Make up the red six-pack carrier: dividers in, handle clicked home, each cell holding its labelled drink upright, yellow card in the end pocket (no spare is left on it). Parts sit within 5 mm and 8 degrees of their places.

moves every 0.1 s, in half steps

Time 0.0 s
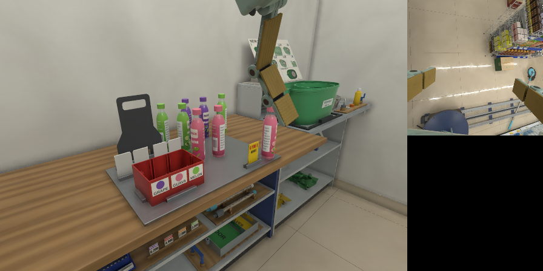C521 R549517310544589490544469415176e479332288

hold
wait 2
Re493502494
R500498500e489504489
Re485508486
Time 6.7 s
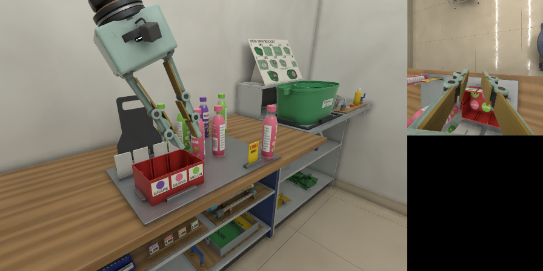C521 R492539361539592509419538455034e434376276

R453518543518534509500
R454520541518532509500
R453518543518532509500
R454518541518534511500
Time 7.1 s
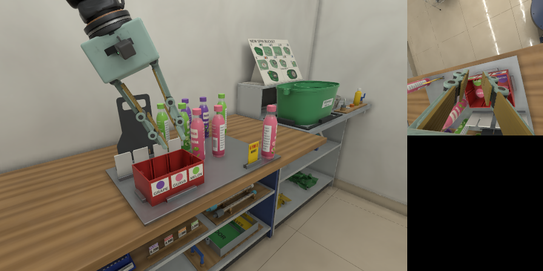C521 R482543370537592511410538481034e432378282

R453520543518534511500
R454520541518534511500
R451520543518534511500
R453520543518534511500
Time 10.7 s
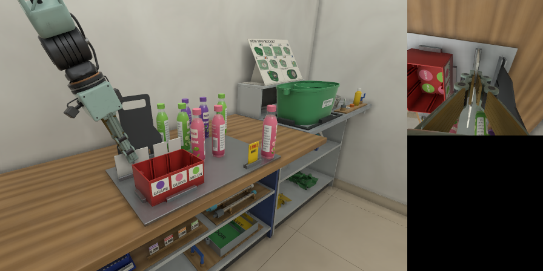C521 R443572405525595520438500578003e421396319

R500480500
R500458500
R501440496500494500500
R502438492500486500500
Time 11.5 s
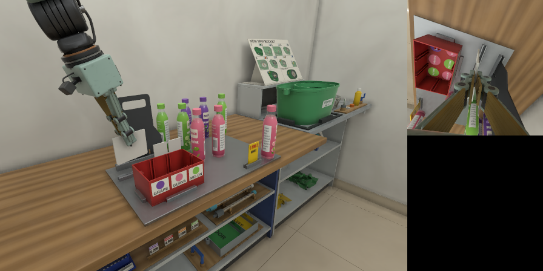C521 R445556402521595524425500566003e423386302

R521468485500464500500
R523474485500462500500
R521478485498464499500
R521482485498466499500
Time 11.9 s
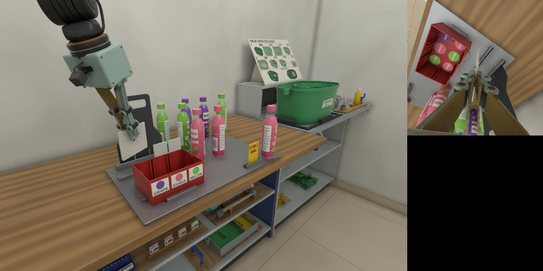C521 R449550398514594530410500543003e428382294

R522484487498468499500
R522488487500466500500
R523490485500466500500
R525492484500466500500
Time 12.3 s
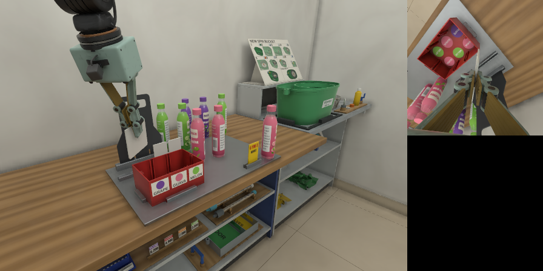C521 R454547395506595532402500518003e432381289

R526494482498466499500
R527494483498464499500
R527494483500462500500
R529496483500460500500
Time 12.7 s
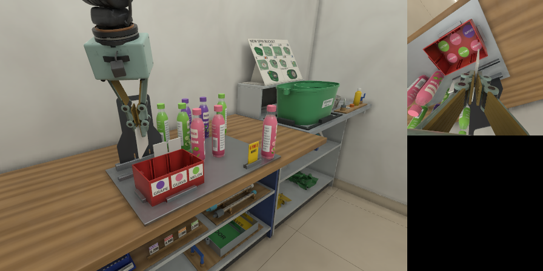C521 R458545392499595532400500496003e437380286

R529498483500462500500
R530500481498462499500
R530500481498462499500
R527500483500462500500
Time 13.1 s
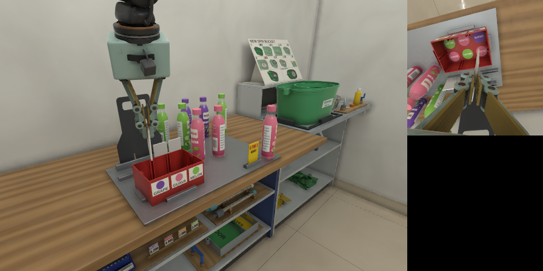C521 R465545388488595530406499465003e443381286

R527504483500462500500
R527508483501466498500
R525512486499470498500
R517518490498478499500
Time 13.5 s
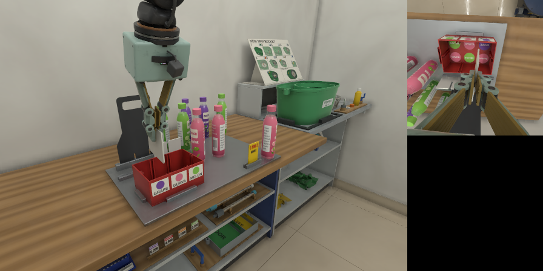C521 R471546384482595527418500443003e449383288

R510522494498486499500
hold
R501504498
hold
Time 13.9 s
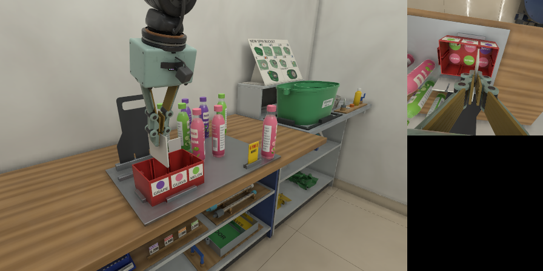C521 R472549384480595525421499438003e451384290

hold
R498514499
R496528499
R498534501502498501500
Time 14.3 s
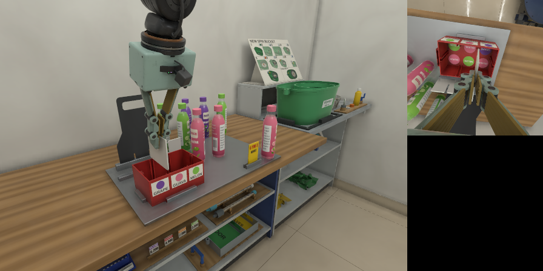C521 R472552384480595525421499438003e451385292

R498528499
R500530500
R500538500
R500546500
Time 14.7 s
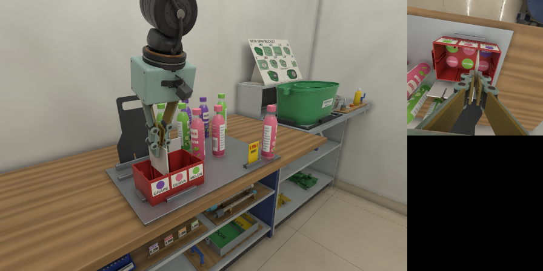C521 R471559384480595525422500438003e454387296

R501548498
R501548498
R502544501501502498500
R500534500
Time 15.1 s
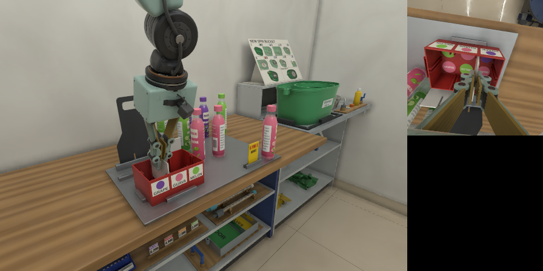C521 R472569384480595525422500438003e457392303

R500524500
hold
R500504500
hold
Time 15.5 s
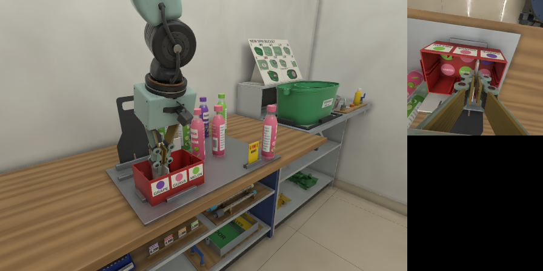C521 R472572384480595526421500438003e458393305

hold
R500500500
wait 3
R500500500500500500526
hold
hold
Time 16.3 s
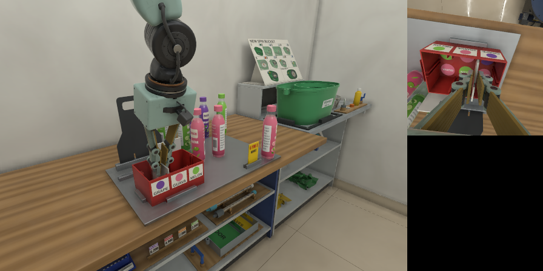C521 R472572383480595526421500438018e458393305

hold
hold
hold
hold
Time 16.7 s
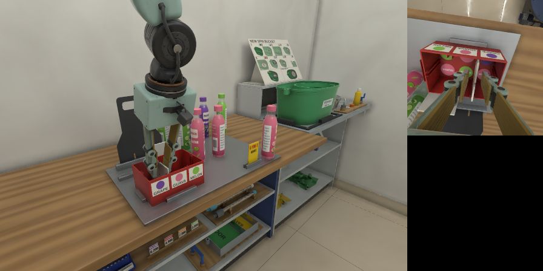C521 R472572384480595525421500438032e458393305

hold
R500480500
R500458500500500500503
R500438500
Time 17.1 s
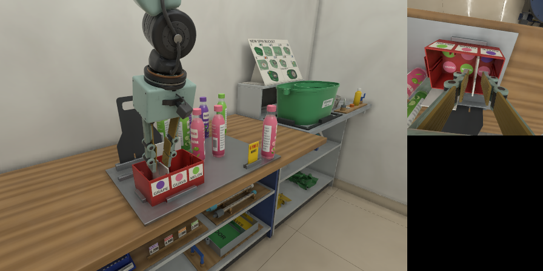C521 R472566383481595526421501438035e457391302

R499436504500504500500
R496448514500514500500
R494464521500524500500
R494480529499532502500
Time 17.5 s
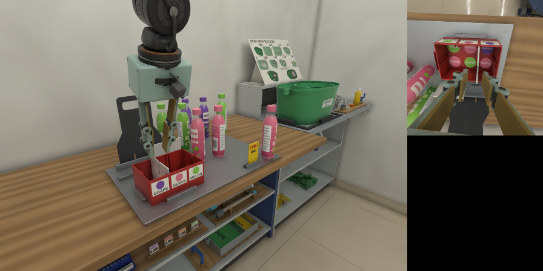C521 R471556387484595528415501448035e451386295

R494484531499538502500
R495490536500540500500
R496492536502540499500
R498496537502540499500
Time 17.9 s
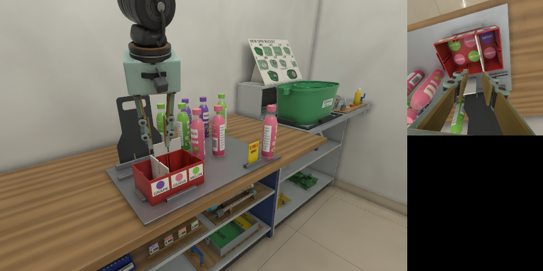C521 R470554394492595531403500474035e447385295

R498496537502540501500
R496498538502538501500
R496498536502538499500
R497500534502538499500
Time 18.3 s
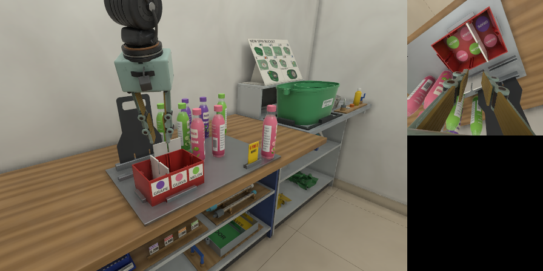C521 R470554401501595533400500502035e443386298

R497500534502538499500
R499500535502536499500
R497498532502534499500
R498500531500536500500
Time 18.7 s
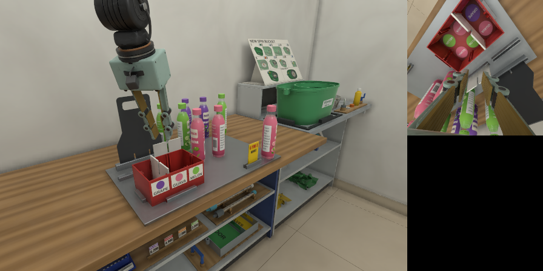C521 R469554407509594532403501524035e440388303

R497502532500536500500
R499502535502536499500
R499502535502538499500
R496502536502540499500
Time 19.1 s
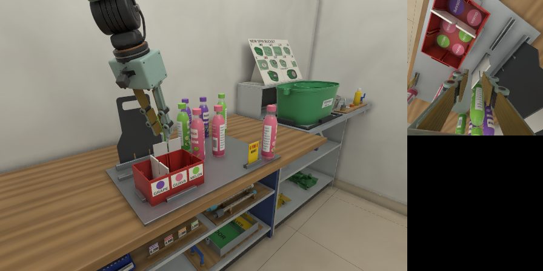C521 R469554414516594529412500548035e437390308

R498506537501540498500
R499508535502538499500
R499508535502538499500
R499516529502532499500
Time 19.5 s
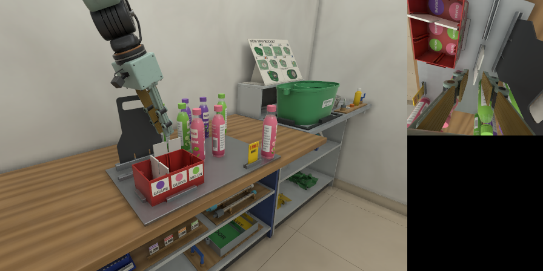C521 R468556422525594523431500573035e434395317

R498522522502522499500
R501522513502514501500
hold
hold
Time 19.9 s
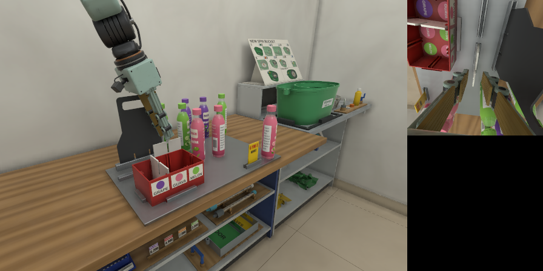C521 R468559425527594521438500579035e433399322

hold
R500502500
hold
hold
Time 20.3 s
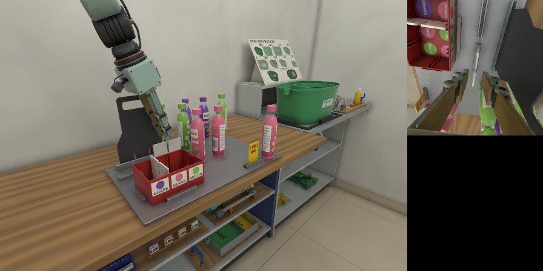C521 R468559425527594521438500578035e433398322

R500512500
R500530500
R500546500
R501550498
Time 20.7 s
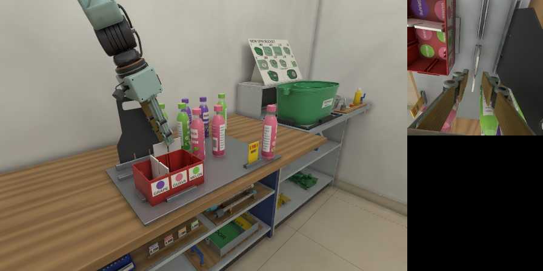C521 R468566425527594521438500578035e433401325

R500544500
R500538500
R500524500
hold
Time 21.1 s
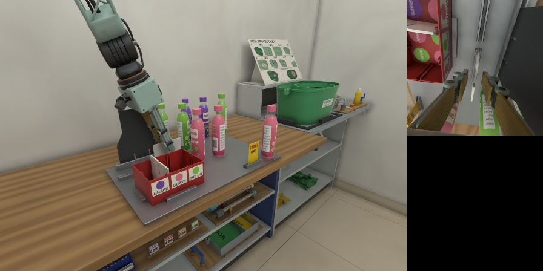C521 R468573425527594521438500578035e434404330

hold
R500500500500500500465
hold
hold
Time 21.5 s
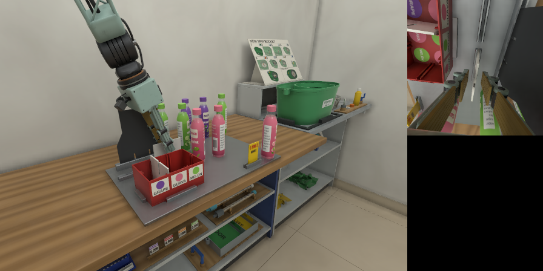C521 R468572425527594521438500578033e434404330

hold
hold
hold
R500498500
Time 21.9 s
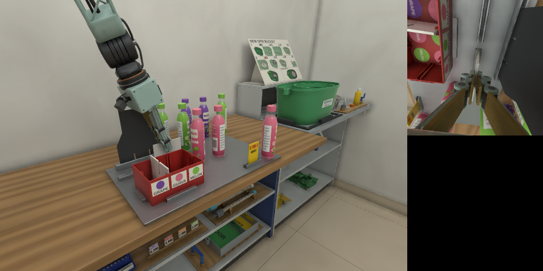C521 R468572425527594521438500578003e434404330

R500482500
R500462500
R501444496500494500500
R502438494500490500500
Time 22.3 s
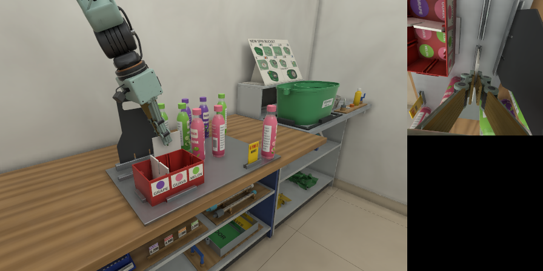C521 R468564424526594522436500577003e434401325

R505440489500480500500
R507448483500472500500
R510458480500466500500
R508464477500462500500
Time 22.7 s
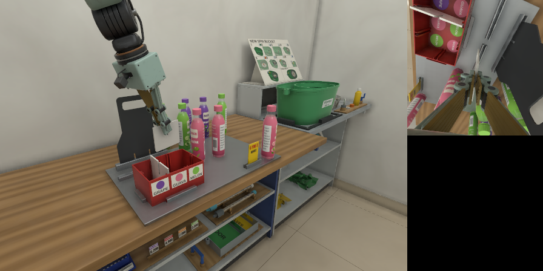C521 R470554421522594528421500562003e435394315

R510466478500462500500
R510472478498462501500
R511476476498462501500
R511480476499462502500
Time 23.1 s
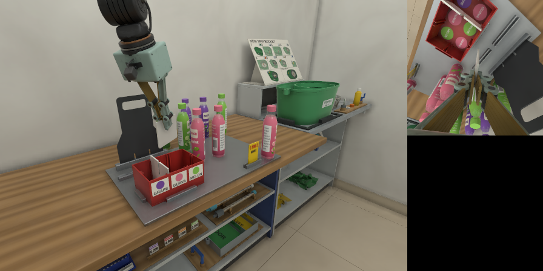C521 R471549416514594531409500541003e438389306

R513484475500462500500
R514488473498462499500
R514492473498462499500
R514492471498462501500
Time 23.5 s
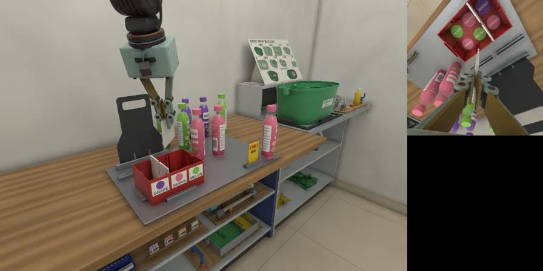C521 R474546411506594534401501516003e442387300

R514494471499462502500
R514496471499462502500
R514496471500462500500
R514498471500460500500
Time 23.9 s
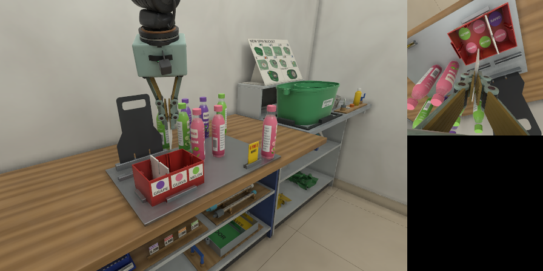C521 R477545405496594535401500489003e447386296

R514500471500460500500
R515500469498462499500
R515500469498462499500
R517502469498462499500
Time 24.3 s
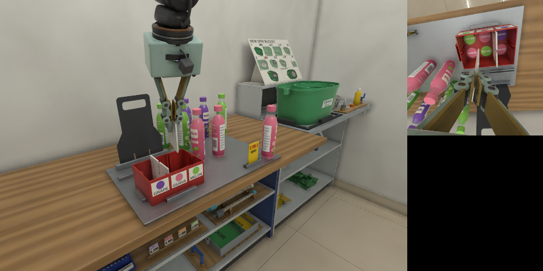C521 R480545399487594532408500462003e451386294

R516506473498464499500
R513510475498466499500
R510516480500474500500
R508522486500482500500
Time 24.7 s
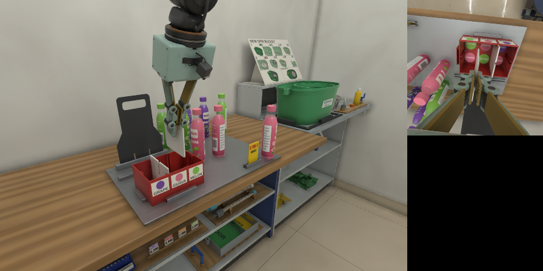C521 R483547393479594528420500440003e456387294

R504518493
hold
R499502498498500499500
hold
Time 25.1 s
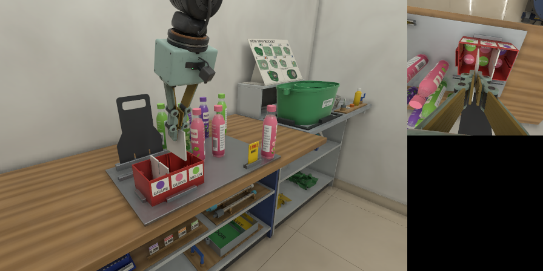C521 R483549392479594527421500438003e458388296

hold
R500510500
R500524500
R500532500
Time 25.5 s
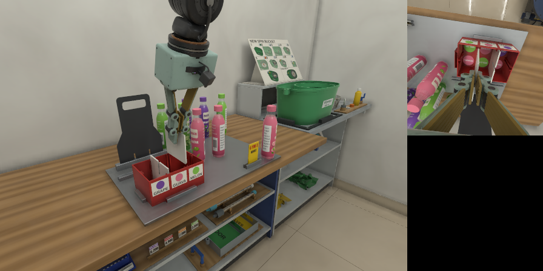C521 R483552392479594526422500438003e459389297

R500528500
R500528500
R500536500
R500546500
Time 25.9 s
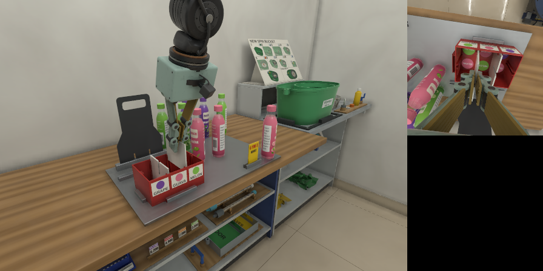C521 R483559392479594526422500438003e461392301

R500548500
R501548498
R501546498
R500538500
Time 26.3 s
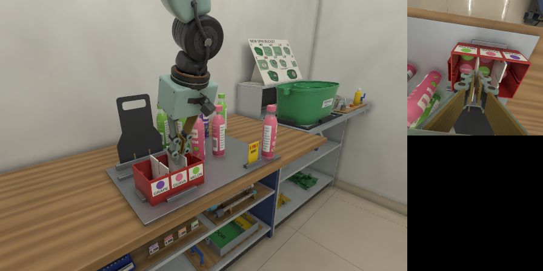C521 R483568392478594527422500438003e464396307

R500526500
R500514500
hold
hold
R500500500
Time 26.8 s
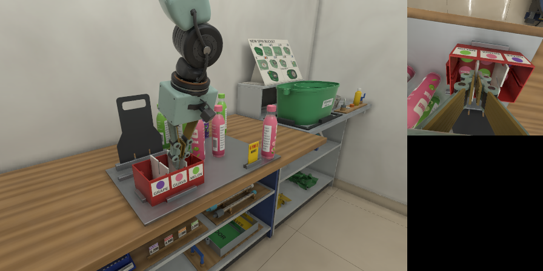C521 R483571392479594527422500438003e465397309

hold
hold
hold
R500500500500500500526
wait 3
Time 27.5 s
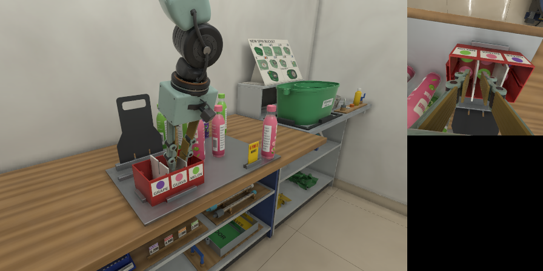C521 R483572392479594527422500438032e466397309

hold
hold
R500480500
R500458500
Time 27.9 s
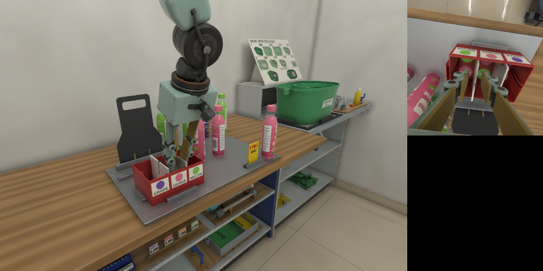C521 R483571392479594527422500438032e465397308

R498434501500502500503
R494428507498506499503
R484428514498516499503
R475434524501526498500
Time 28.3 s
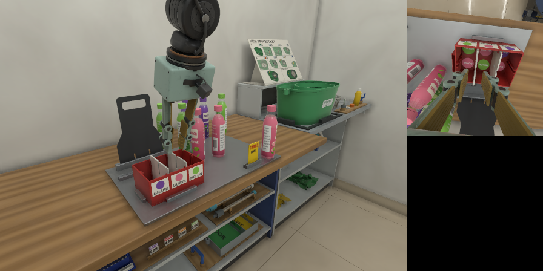C521 R482556393481594528418500442035e459390300

R469442531501534498500
R466446532501538498500
R465452532500540500500
R465452532500540500500
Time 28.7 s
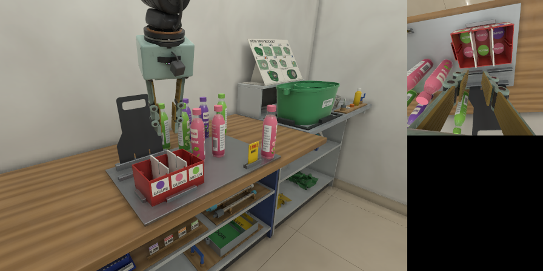C521 R476546399489594531407501462035e448385294

R465454532500538500500
R465456532501538498500
R465458532501538498500
R466460532502538499500
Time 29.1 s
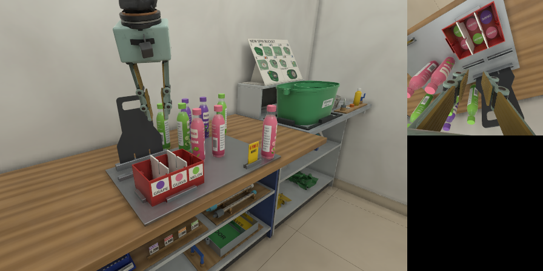C521 R468536406500595532400502492035e439382291

R467460530502538499500
R466462528500538500500
R465462530500538500500
R466462532501538498500
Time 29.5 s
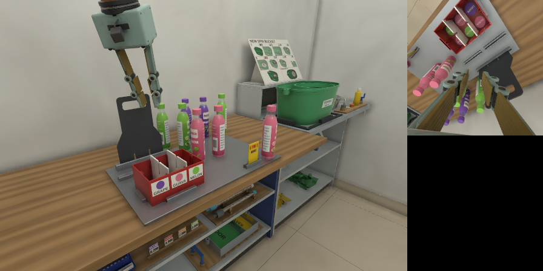C521 R461528412509595531402503520035e432381290

R464462534501538498500
R464464534501538498500
R464468534502538499500
R462472533502538499500
